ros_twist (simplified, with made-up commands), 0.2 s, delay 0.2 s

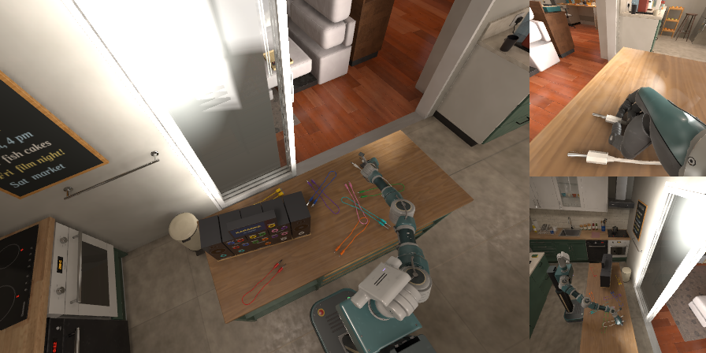R 746 -525 846, 55 4 -83, 9 -100 1, 1, tips 18 34 106, 18 57 107, 6 44 64, -10 41 58, -21 41 52. Base. Camera 100 246 2213, 53 -9 -84, -39 -91 -14

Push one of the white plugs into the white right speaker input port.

twist: {linear: {x: 0.002, y: -0.001, z: 0.021}, angular: {x: 0.00, y: 0.00, z: 0.00}}
gripper: {position: 0.000}
thumb: {thumb_x: 0.003, thumb_y: 0.026, thumb_z: -0.017}
index: {index_x: 0.006, index_y: -0.025, index_z: -0.017}
middle: {middle_x: 0.000, middle_y: 0.000, middle_z: 0.000}
ring: {ring_x: 0.002, ring_y: 0.007, ring_z: -0.008}
little: {little_x: 0.000, little_y: 0.000, little_z: 0.000}
cmd_vel: {linear: {x: 0.000, y: 0.000}, angular: {z: 0.00}}
